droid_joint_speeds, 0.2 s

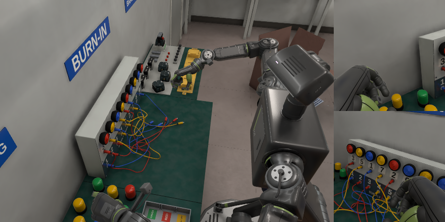R joints 41 95 -49 110 138 -31 -22, 440 -328 238, 13 55 -82, 92 24 31, 10, tips 18 29 106, 18 65 108, 7 43 74, -10 41 66, -21 39 59. L joints 60 72 -56 97 95 -36 17, 563 303 238, 23 -51 -83, -95 8 -31, 10, tips 18 -30 106, 18 -65 108, 6 -44 74, -10 -40 67, -21 -39 59. Torso joints 403. Base. Camera 295 692 1030, 15 -73 -67, -98 -20 1

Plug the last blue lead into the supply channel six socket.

[0.00, 0.00, 0.00, 0.00, 0.00, 0.00, 0.00, 0.90, 0.000, 0.000, 0.000, 0.000, 0.000, 0.000, 0.000, 0.000, 0.000, 0.000, 0.000, 0.000, 0.000, 0.000, 0.000, 0.00, 0.00, 0.00, 0.00, 0.00, 0.00, 0.00, 0.90, 0.000, 0.000, 0.000, 0.000, 0.000, 0.000, 0.000, 0.000, 0.000, 0.000, 0.000, 0.000, 0.000, 0.000, 0.000, 0.000, 0.000, -0.175, -0.01]
